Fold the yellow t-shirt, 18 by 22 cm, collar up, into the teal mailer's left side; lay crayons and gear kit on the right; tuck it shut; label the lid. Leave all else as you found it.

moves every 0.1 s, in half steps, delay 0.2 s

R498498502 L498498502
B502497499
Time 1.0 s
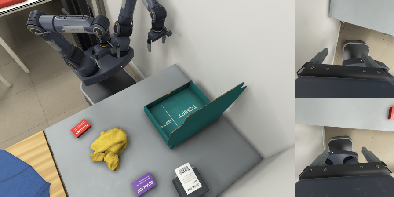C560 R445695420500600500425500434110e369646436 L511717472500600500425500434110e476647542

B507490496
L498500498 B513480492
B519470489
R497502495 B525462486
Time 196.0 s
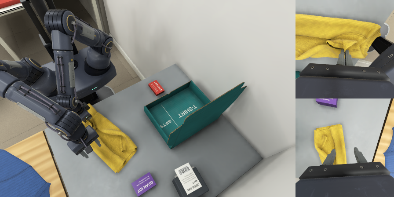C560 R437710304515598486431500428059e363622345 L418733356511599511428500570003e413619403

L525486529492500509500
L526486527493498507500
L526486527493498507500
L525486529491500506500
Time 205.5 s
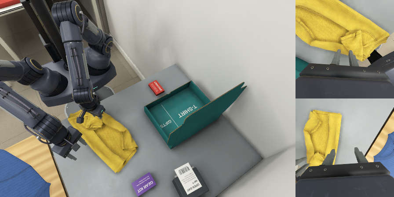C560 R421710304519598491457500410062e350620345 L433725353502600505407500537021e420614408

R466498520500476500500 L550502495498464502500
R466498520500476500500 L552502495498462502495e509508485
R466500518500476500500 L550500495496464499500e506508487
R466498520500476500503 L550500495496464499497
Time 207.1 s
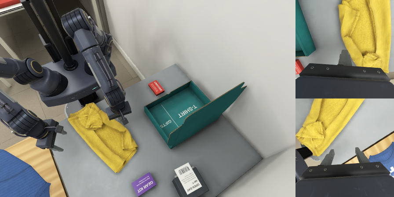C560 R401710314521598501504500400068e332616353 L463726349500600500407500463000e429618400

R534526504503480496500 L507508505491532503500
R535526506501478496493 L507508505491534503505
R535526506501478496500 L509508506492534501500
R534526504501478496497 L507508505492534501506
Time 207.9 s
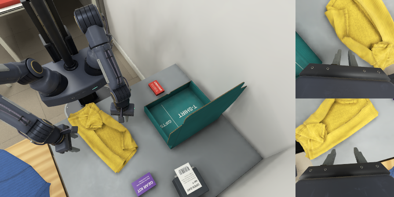C560 R414721315524597510533501406055e338625340 L466730350495599490400496507027e440616404

R534526504503478496500 L507508505491532503500
R533526506503478496495 L507508507491534503506
R533528506501478496500 L507508505492534501500
R533528506501476496497 L505506505492534501505
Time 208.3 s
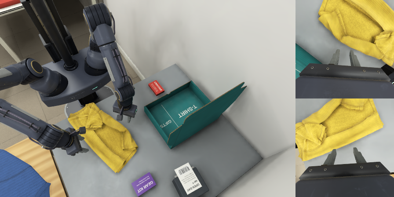C560 R422727315524596516549502413051e343632333 L467732351491599486405496532037e448616407

R532526504501478494500 L505506505491532503500
R532524504501478494497 L507508507491532503505
R534526504501478496500 L507508507492534501500
R532526504503480496500 L505508505494530501500
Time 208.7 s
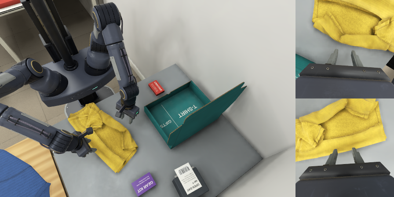C560 R429733316525595521563501422044e349639327 L469734351486597482416498555048e456617410

R518526503500488498500 L502514502496518501500
R504526503 L496522499
R500526502500500500500 L492526497
R498526502 L494526497500500500500
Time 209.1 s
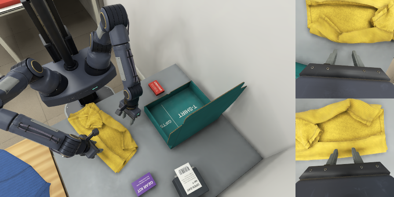C560 R434739317523594525572500431044e354647323 L469737352482597481428500569048e463619411

R498524502 L494526497
R500522502 L496524497
R500512500 L498514500
hold
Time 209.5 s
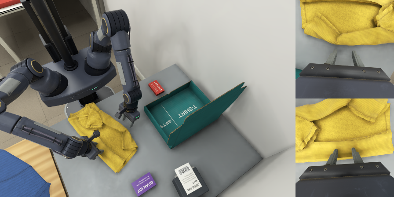C560 R434745317523594525572501430044e355650322 L468743351482597481428500569048e464622407

R498502502
hold
L498498500
L493498495
L488498490
L486498487e486502485
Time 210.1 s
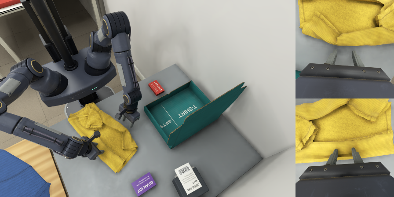C560 R434746317524594525572500430044e356651321 L468744351482597481428500569048e465624406

L486498485e486504485
L486498485e488504488
L486500487
L486500487
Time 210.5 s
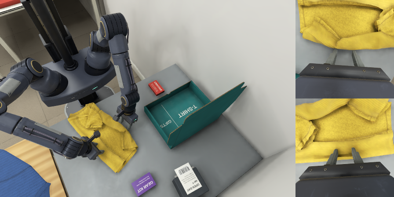C560 R434746317524594525572500430044e356650321 L465744348482597481428500569048e462624403

L486498487
L486498487
L486498485
L486498485
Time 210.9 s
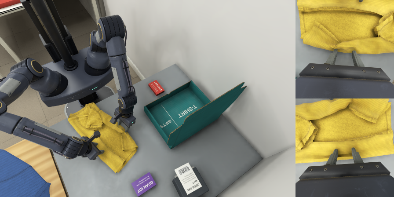C560 R434746317524594525572500430044e356651321 L463744345482597481428500569048e460625401

L486498487
L486500487
L488498488
L493498493
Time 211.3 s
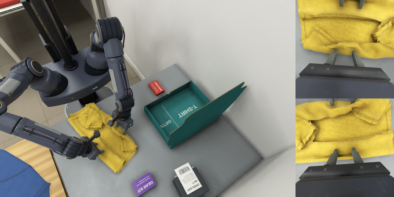C560 R434746317524594525572500430044e356651321 L460744341482597481428500569048e458625399

hold
hold
hold
hold
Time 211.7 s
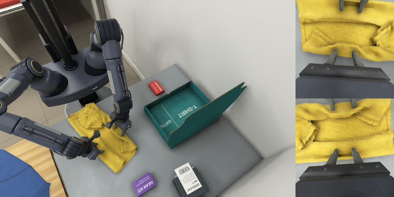C560 R434746317524594525572500430044e356651321 L458744339482597481428500569048e457626398

L496500499
L492500497
L493500495
L495502495
L496502497
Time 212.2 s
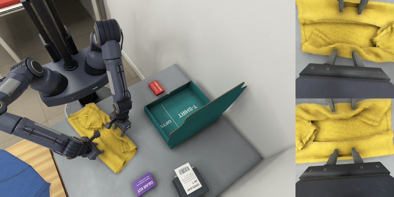C560 R434746317524594525572500430044e356651321 L457744339482597481428500569048e457626398

hold
hold
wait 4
R498484502 L500480502
R500464502 L500462502
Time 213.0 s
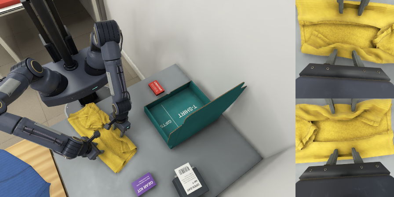C560 R434746317524594525572500430044e356651321 L457744338482597481428500569048e456626397

R500452502 L498456502
R502452498498500500503 L502456498
R520456481495500505500 L519460483503500496500
R539460464490500510505 L537464466505500493503
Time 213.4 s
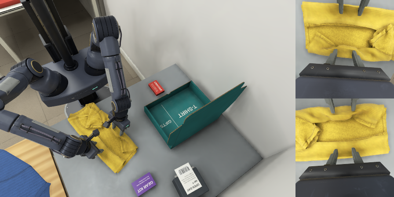C560 R434740317524594525572500430044e354647323 L457738338482597481428500569048e455623400

R549462454487500514500 L544466457507500493500e487516471
R547462454485500514508 L545464455509500494504
R545460453485500514500 L542464457507500493500
R542462457488500512500 L542468461505500493500
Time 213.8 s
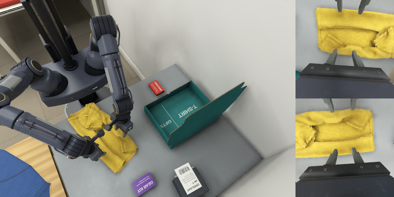C560 R441731310517597519572501430049e363645325 L463730332485598485428500569048e453623399

R527478474491500506500 L527480476505500495500
R507492493
hold
hold
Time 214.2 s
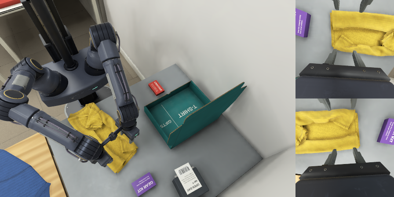C560 R450724301509599511572501430052e375647328 L471724324490599490428499569052e452628394

hold
hold
R519526483500500502497 L517526485500500498497
R539552464497498504494 L534552468501500496494
R546568457497498504500 L544564461503500496500
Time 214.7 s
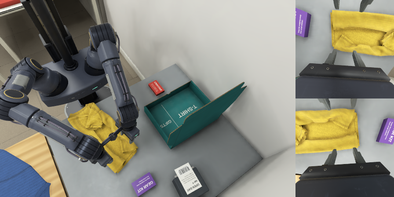C560 R449724301510599510572500430052e375647328 L471724323490599490428500569052e452628394

R542558461496500501500 L539556466
R524544478 L524544482500502498500
R507526495 L507526495
R498520500 L498518502
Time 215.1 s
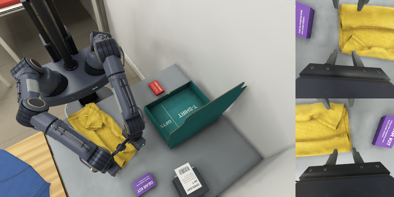C560 R459737292507599509572501431046e389663328 L480736316492599492428500569046e457641384

R498520502 L498518502
R498520502 L500520502
R500520502 L500522502
R500520502 L500520502
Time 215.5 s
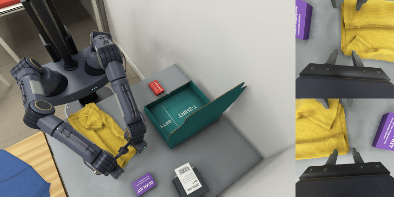C560 R460742291507599508572500431046e390667328 L481742315493599492428500570046e457644382

R500518502 L500518500
R498510502 L500510500
hold
hold
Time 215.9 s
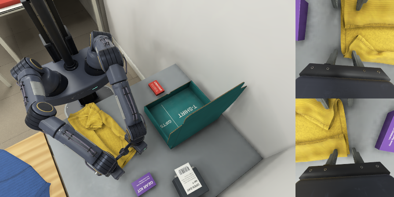C560 R460746291507599508572500431046e391669328 L481746315493599492428500570046e458647381

hold
hold
R499504504500500500494 L500502502500500500494
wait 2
L498502502500500498494
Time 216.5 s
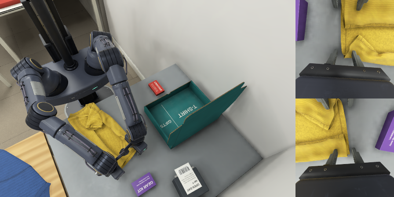C560 R460746291507599508572500431046e391670328 L481747315492599492428500570046e458647381

R498504502500498500494
hold
L500502502
hold
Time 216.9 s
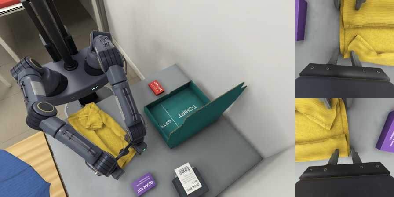C560 R459746291507599508572501431038e391670328 L481747315493599493428500570038e458647381

R499504504498500500494 L497502504498500500494
R497504506 L495502505
R495504507500500498494 L495502507500500500494
R492504509 L492502509
R492504509500500500494 L492502509500500500494
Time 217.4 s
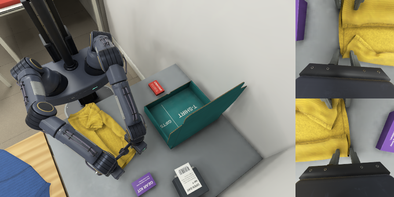C560 R459746291507599508572500431032e391669328 L480747315493599492428501570032e458647381

R490504508 L490502508
R492504509500500500494 L492502509500500500494
R490504508 L492502509
R490504508500500500495 L492502509500500500495
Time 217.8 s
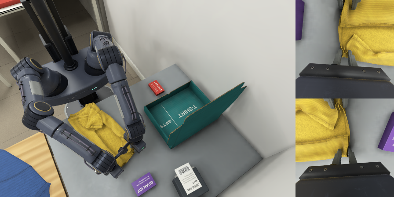C560 R458746293507599508572500431020e389667327 L479747316493599492428500570020e458645382

R490504508 L490502508
R492504509500500500497 L492502509500500500497
R493504507 L493502507e491500496
R495504505500500500497 L495502505500500500497
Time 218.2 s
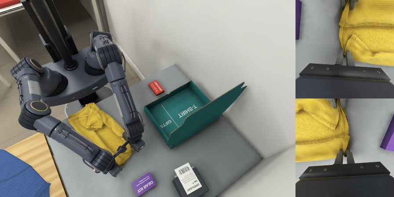C560 R457746294507599508572500431011e387665327 L478747318493599492428500570009e457644382

hold
hold
hold
R493488507503500505497 L495486507504500503500
R490470508507500507500 L492468511509500508504
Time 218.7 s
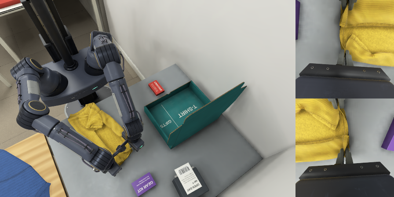C560 R456746295507599508572500431005e386664326 L477747318493599492428501570004e456643382

R490458510509500508500 L490458510509500508500
R490456510509500508504 L490458510509500508500
R490458510508500510500 L490458510508500510500
R490458510508500510500 L492458511508500510500
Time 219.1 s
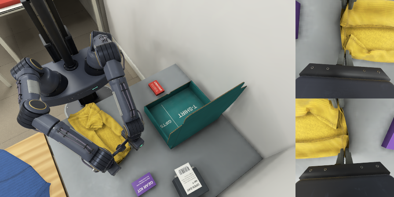C560 R455741296503599512572506431004e387663327 L476741320489599496428495569004e456642384

R485460518e492490499 L487460516
R478460520e472470495 L480460521
R473460524 L475460524
R475460524 L475460524
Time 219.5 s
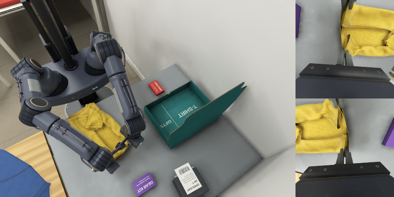C560 R453733298497598517572514432005e388661328 L474733322483599501429487569004e456639386

R475462524 L478462522
R476462522 L478462522
R475460524 L477460524
R475462524 L475462524
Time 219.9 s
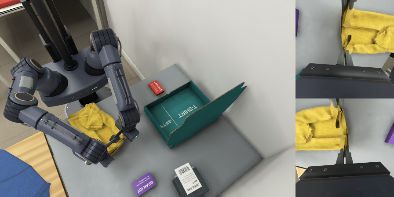C560 R447724303497599517572514432005e380651328 L469724327483599501429487569004e453630392

R475472526498500498500 L473472526500500498500
R472482530496500497500 L473482528497500495500
R468486531495500495500 L470486529495500495500
R468486531495500495500 L470486529495500495500e476472530
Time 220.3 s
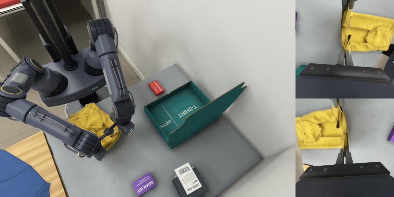C560 R442717308498599516572513432005e373643330 L463717332484599501429487569004e450624398

R470484529495500495500 L470486529495500495500e476474530
R470486529497500495500 L470486529495500495500e480474531
R470486529497500495500 L472486530497500495500e482476531
R470486531495500495500 L470488531497500495500
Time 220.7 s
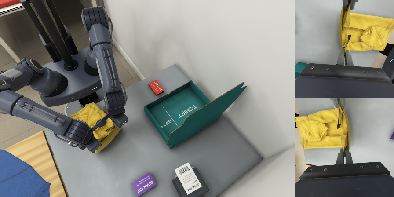C560 R435714314502599512572507431005e363634333 L457714338488599497428493569004e446617405

R470486531495500495500 L470488529495500495500
R468486531495500495500 L470486529495500495500
R468494531497500495500 L470494531495500495500
R470504529497500495500 L470504529497500495500
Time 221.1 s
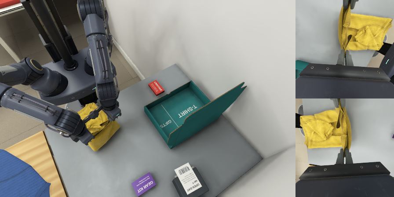C560 R429711320505599509573502431005e355627337 L451711344491599494428498569004e442612413

R470510529497500495500 L470510529497500495500
R468508531497500495500 L470510529497500495500
R468508533496500497500 L470508531494500497500
R470508531496500497500 L470508531496500497500
